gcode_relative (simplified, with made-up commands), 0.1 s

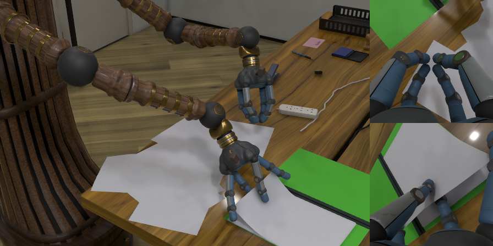R 985 -22 44, 70 -12 -71, -70 12 -71, 0, tips 0 -6 182, 126 0 172, 0 12 183, -129 0 171. L 814 269 112, 41 -41 -81, -9 -91 41, 15, tips 0 17 179, 17 0 179, 0 -17 179, -17 0 179. Base. Camera 1471 -1064 998, -50 69 -52, 82 58 -2

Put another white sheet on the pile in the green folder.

T1 M100 (thumb) 0.0 -3.0 1.3
T1 M100 (index) 1.7 0.0 -0.9
T1 M100 (middle) 0.1 3.8 0.6
T1 M100 (ring) -1.5 0.0 -1.1
